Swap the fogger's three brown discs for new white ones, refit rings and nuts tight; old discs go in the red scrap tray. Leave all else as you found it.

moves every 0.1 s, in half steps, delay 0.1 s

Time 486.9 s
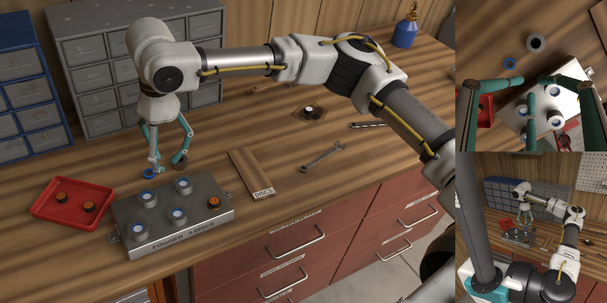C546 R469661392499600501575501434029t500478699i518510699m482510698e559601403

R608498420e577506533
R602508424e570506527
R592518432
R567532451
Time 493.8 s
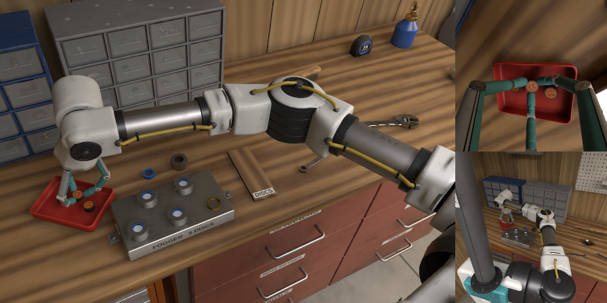C546 R419677381474596509566524429020t500486699i515509699m485508699e530611381

R501502497i501500500m499500500
Rt500498500i501501500m499501500
Rt500498500i501501499m498501499
Rt500497500i502501500m498501500
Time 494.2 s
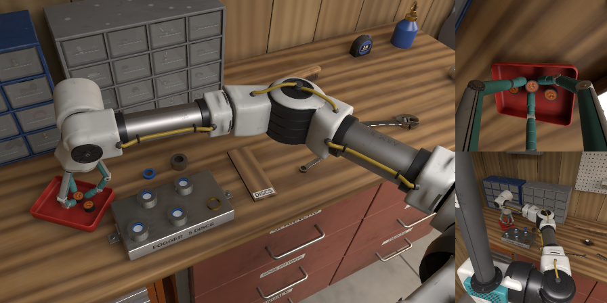C546 R419677381474596509566524429024t500483699i516510699m483509699e530612381

Rt500495500i503502500m497502500
Rt500495500
hold
hold
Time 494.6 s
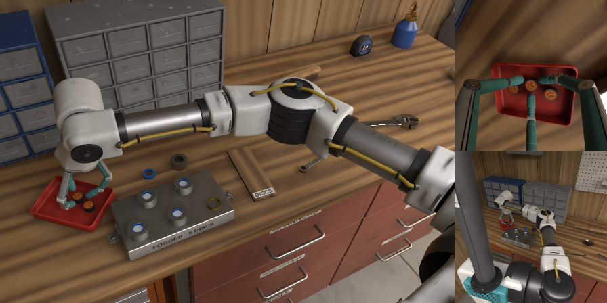C546 R419677381474596509566524429033t500477699i519512699m480511699e530612381

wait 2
R501480497
R501460497
R510436503
R521424509499502498500
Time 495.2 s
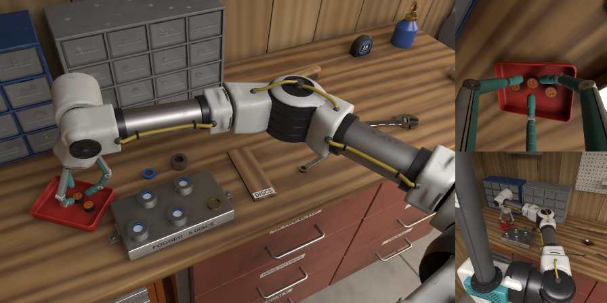C546 R419674381474596509566524429033t500477699i519512699m480511699e530610381

R549428526499506496500e536460533
R576442541497508497500
R599462556497508497500
R612482564494508496500
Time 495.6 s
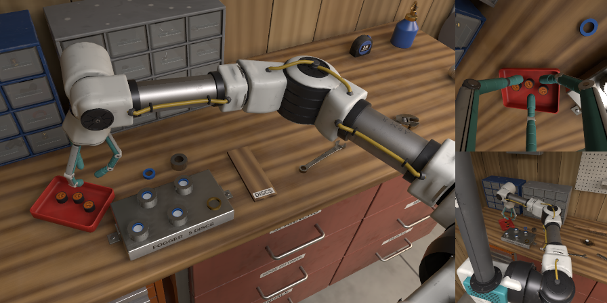C546 R428662387475597509564523427033t500477699i519512699m480511699e536604386

R618494566496508495500e600502575
R620498567495510493500e599502567
R620496565495510493500e598502559
R618498566495510493500e599504552
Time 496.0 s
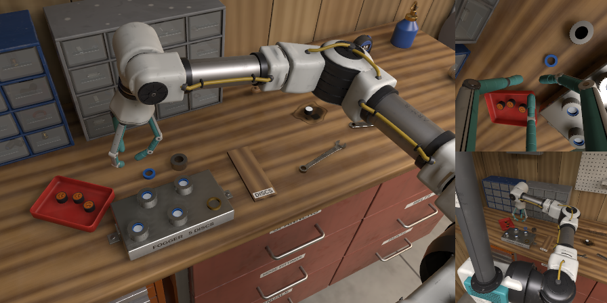C546 R449661399478597508560520423033t500477699i519512699m480512699e553604400

R615498565495512493500e596504544
R618498566495512493500e599504539
R617498564495512493500e597504534
R618498566495512493500e599504528
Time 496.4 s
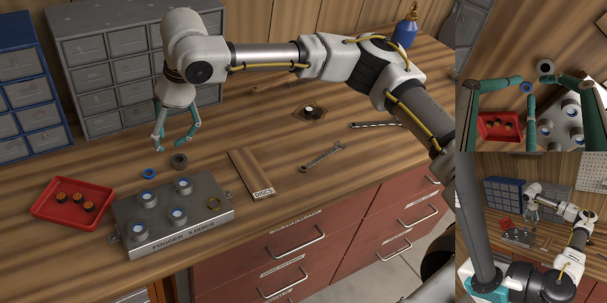C546 R470661411482598506555515418033t500477699i519512699m480512699e571604409

R618498566495512493500e597504523
R616498567495514493500e594504517
R615498565495514493500e595506513
R617498564497514493500e589502509
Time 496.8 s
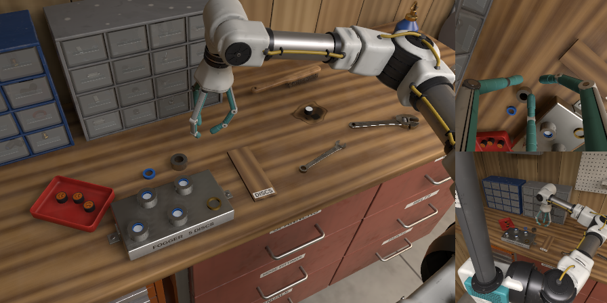C546 R490661423485599505549511414033t500477699i519512699m480512699e590605414

R618498566497512493500
R618496566497512493500
R618496566495512493500
R617498564495512493500
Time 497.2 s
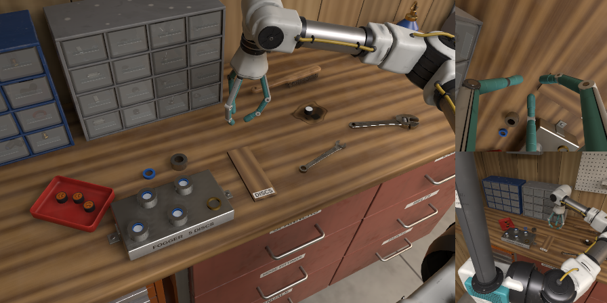C546 R511661435490599503543508410033t500477699i519512699m480512699e606605415

R618498566497512493500e576500492
R618498566497512493500e573500489
R616496567499512492500e566498487
R615496565497512493500e563500484
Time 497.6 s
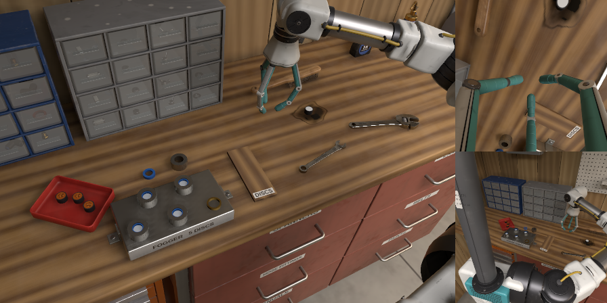C546 R532662447494600502536504407033t500477699i519512699m480512699e620606414

R617498564498510494500
R614502563498510494500
R606522558500510494500
R588540550500508494500
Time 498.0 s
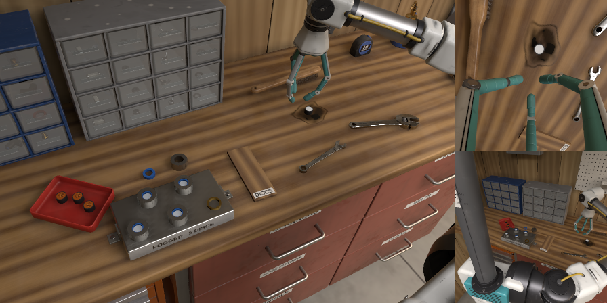C546 R553662459497600500530501405033t500477699i519512699m480511699e631606411

R560552533500508494500
R532548517
R513534506501504497500
hold
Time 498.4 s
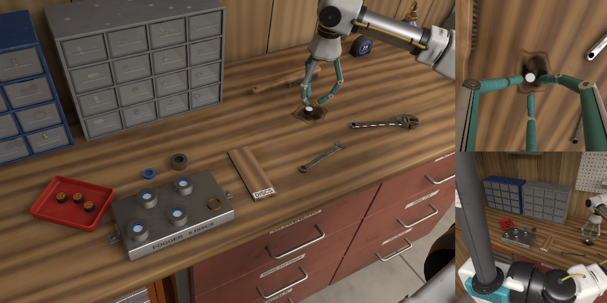C546 R563671465500600500526500403033t500477699i519512699m480511699e636609409

hold
hold
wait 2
R496496495
hold
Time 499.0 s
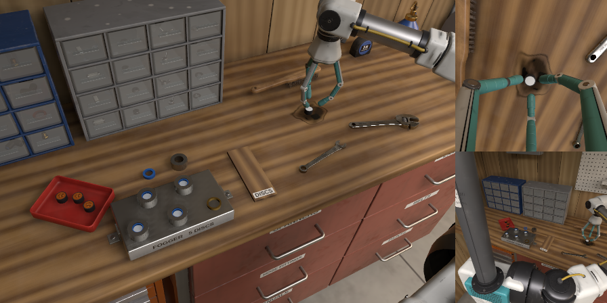C546 R564672466500600500525500403033t500477699i519512699m480511699e636610409

hold
hold
hold
R497508499
R497522499
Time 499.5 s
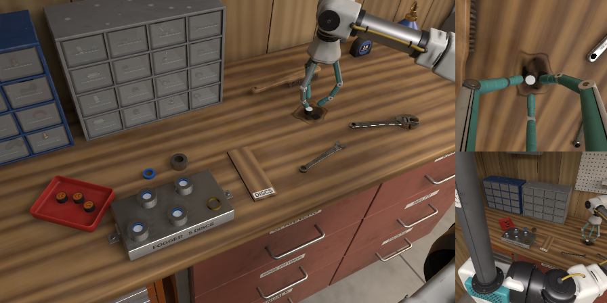C546 R563672465500600500525500403033t500477699i519512699m480511699e636610409

R497532499
R499532498e499506503
R499524498
R499516498500500500500
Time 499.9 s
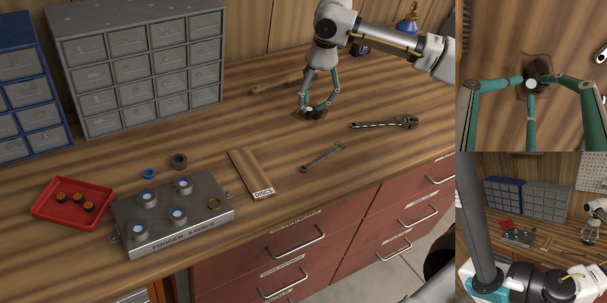C546 R563678466500600500525500403033t500477699i519512699m480511699e636611409

R499506496
R500502496
hold
Rt500503500i498499500m501499500
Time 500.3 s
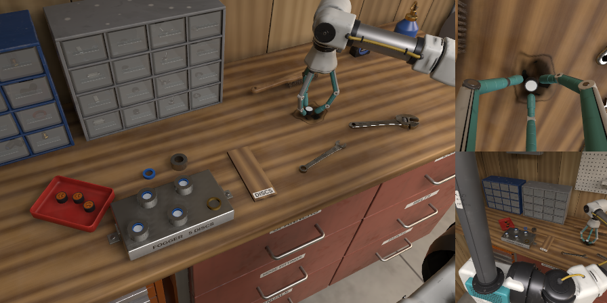C546 R563679466500600500526500403033t500477699i519512699m480511699e636612409

Rt500505500i497498500m503498500
Rt500505500i497498500
Rt500505500i497498500m503498500
Rt500505500i497498500m503498500
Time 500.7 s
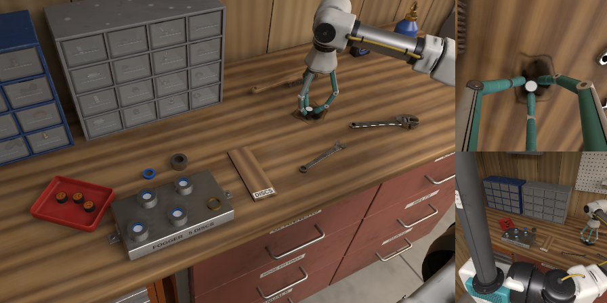C546 R563679466500600500526500403025t500483699i516510699m483510699e636612409

Rt500505500i497498500m503498500
Rt500501500i499499500m501500500
Rt500504498i494496498m506497498
Rt500508497i489493496m510494496
Ri490494496
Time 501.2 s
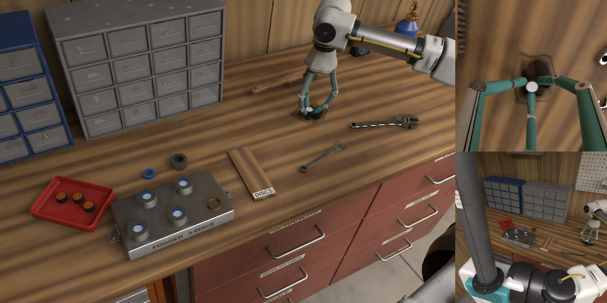C546 R563679466500600500526500403021t500485700i515509699m484509699e636612409

hold
R499492496m509495497
R499486496
R499478496
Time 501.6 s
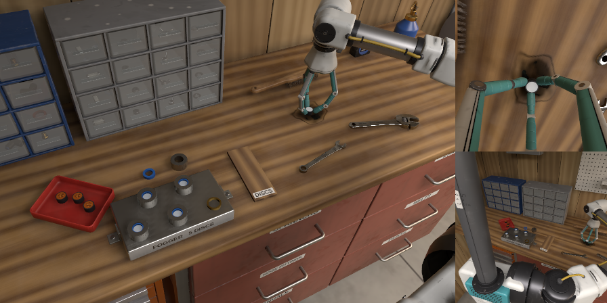C546 R563679466500600500525500403019t500486699i514508699m485509699e636612409

R499474498
R501480497
hold
hold
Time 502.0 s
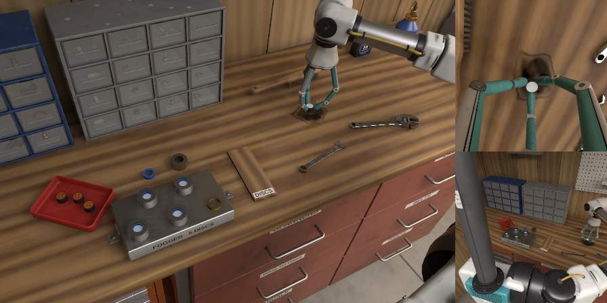C546 R563676466500600500526500403019t500486699i514508699m485509699e636611410

hold
R495474493500496500500
R491450488500492500500
R477424468500488500500
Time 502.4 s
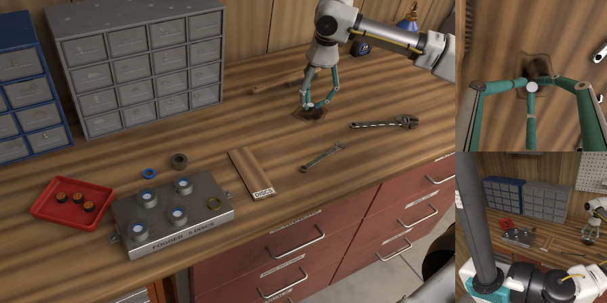C546 R563674465500600500527500404019t500486699i514508699m485509699e636610410

R463418448500486500500
R445436423500484500500
R430462407500484500500e481484505
R420484394500482500500e475490507
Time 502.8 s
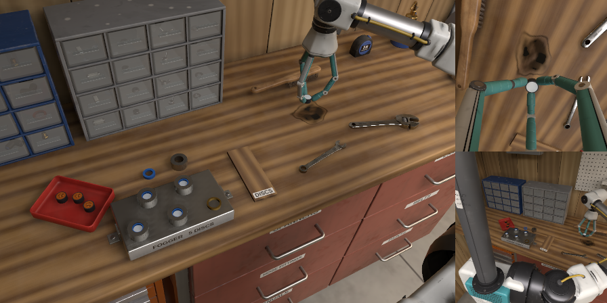C546 R556662456500600500535500406019t500486699i514508699m485509699e634607410

R416494389500480500500e471494509
R416496387500480500500e461496511
R416498387497480499500
R416496387498480501500
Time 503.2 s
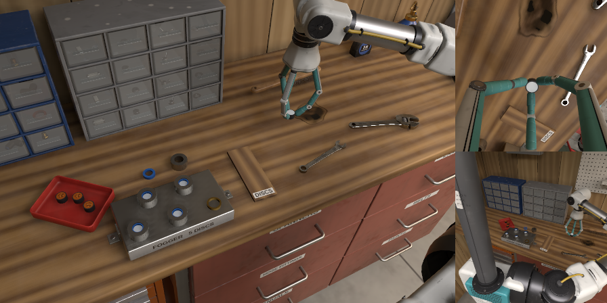C546 R542661437500600501546500411019t500486699i514508699m485509699e629605411

R417500384498478501500
R416500387500478500500e438494511
R416498387500478500500
R416496387500478500500
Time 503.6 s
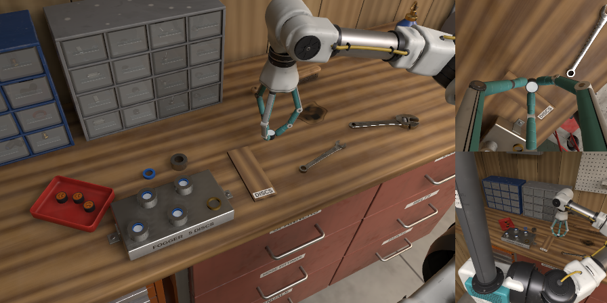C546 R527661418500600500557500418019t500486699i514508699m485509699e619604414

R416498387498480501500
R416498387498480501500
R416498387498482501500e407492497
R416498387500482500500e403490492
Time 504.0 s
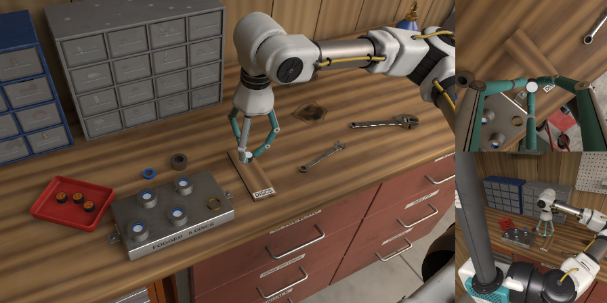C546 R512661398500600500567500426019t500486699i514508699m485509699e603603415

R418500388500484500500e403490488
R427508400500486500500
R440516416498488501500
R460526447
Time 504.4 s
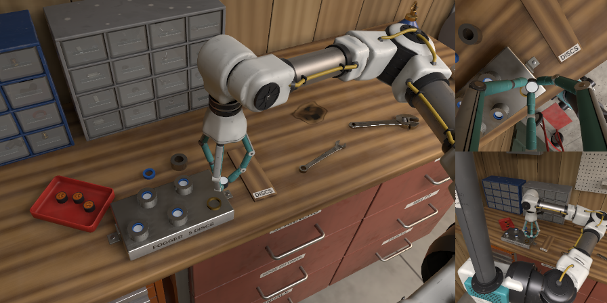C546 R499662380501600500574500432019t500486699i514508699m485509699e585601412

R481532473499496503500
R495530491501498502500
R500524496i490495497
R499518498
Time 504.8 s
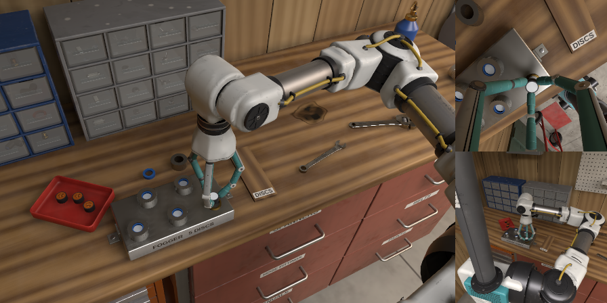C546 R495667375500600500575500434019t500486699i514508699m485509699e578604411

R501516497t500505498i492496497m507496498
Rt500502499i497499499m502499499
Rt500499500i501500500m499500500
Rt500498501i501500500m499500500
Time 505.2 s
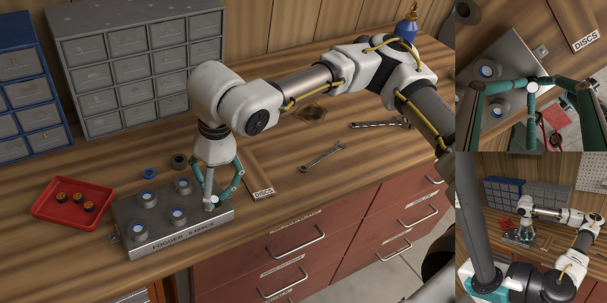C546 R495670375500600500576500434021t500486699i515510699m484509699e579605411

R499500496t500497501i502500500m499501500
Rt500497500i502500500m498501500
R499498496t500494500i504502500m496502500
Rt500495500m497502500
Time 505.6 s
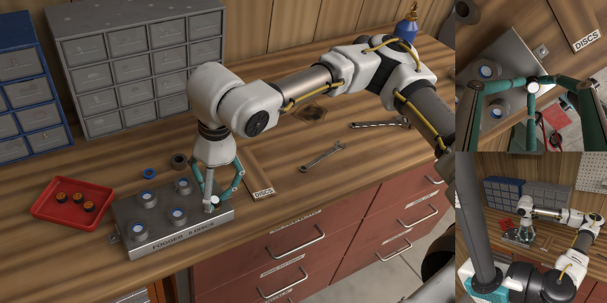C546 R495670375500600500575500434027t500482699i517510699m482510699e579606411

Rt500496500i501501500m499500500
hold
Rm501500501
hold
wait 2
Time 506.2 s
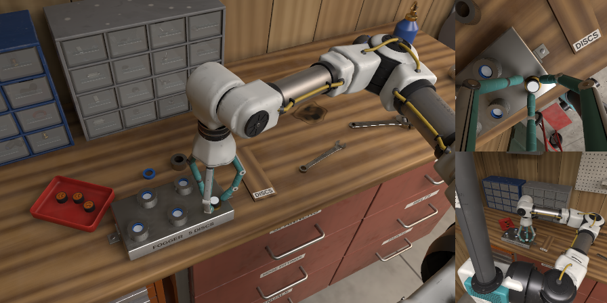C546 R495670375500600500576500434033t500477699i519512699m481512700e579606411

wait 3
R501500497
hold
hold
R499498498
hold
R499494498t500497500i503501500m497501500
R497478499
R491462504
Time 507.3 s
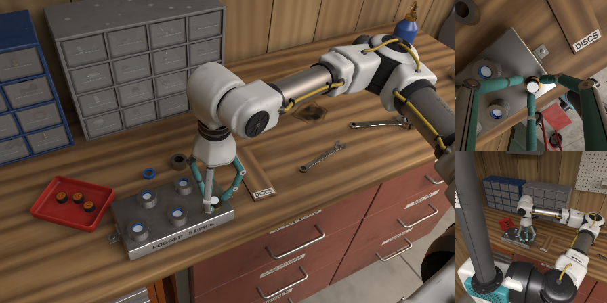C546 R495670375500600500576500434034t500476699i520512699m480512700e579606411

R469452519500502500500
R443452535
R418466553500504500500e445480480
R403480565500506500500e432486475
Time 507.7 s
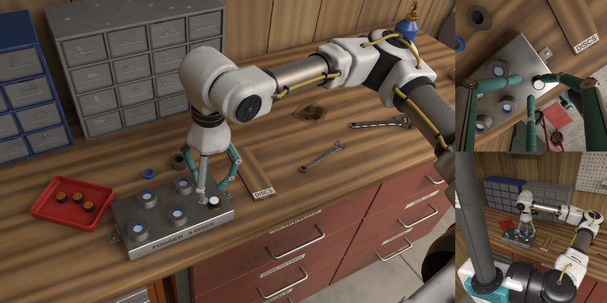C546 R491663378500600500575500434039t500474699i522513699m478513700e576602410

R394492571e424494469
R393498571503506501500e420500464
R396506570503506501500e420504460
R405516565503506501500
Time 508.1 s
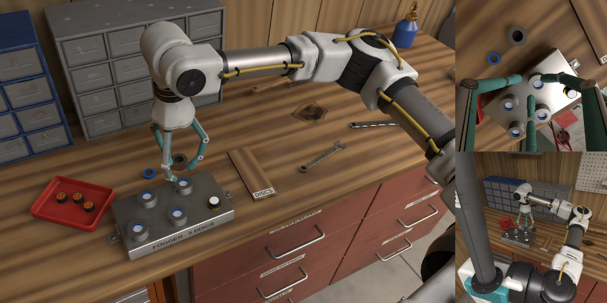C546 R473661390501600499573499432039t500474699i522513699m478513700e562600405

R420540554503506501500
R437562542
R461570526503504501500
R479560512
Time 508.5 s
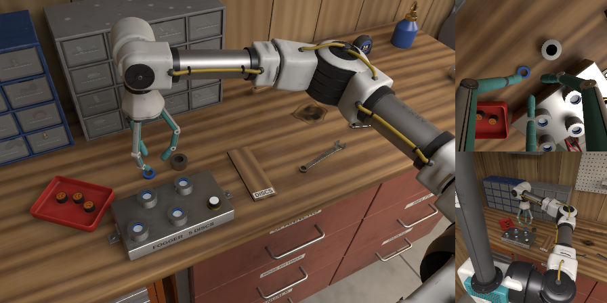C546 R458667401501600499571499429039t500474699i522513699m478513700e549604397

R493536503
R499514498501502502500
R501502497
hold
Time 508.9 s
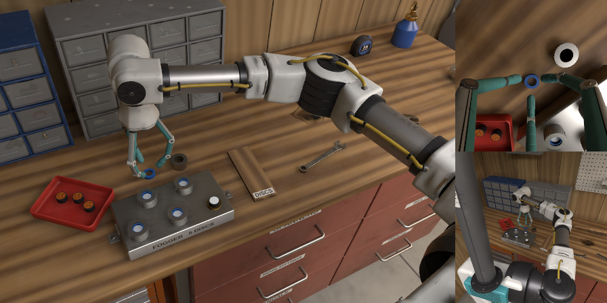C546 R455675403500600500570499428039t500474699i522513699m478513700e547608396

hold
R500512496
R502526493
R502532495
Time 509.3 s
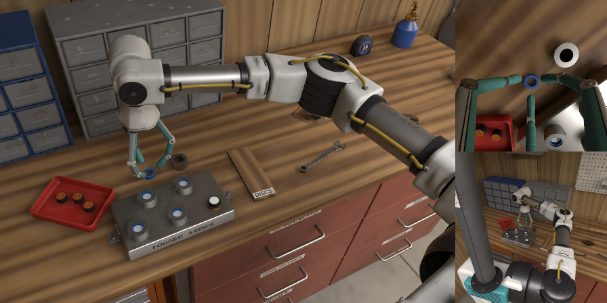C546 R455676403500600500569500428039t500474699i522513699m478513700e547608397

R500524496
R499512496
R499504496
hold
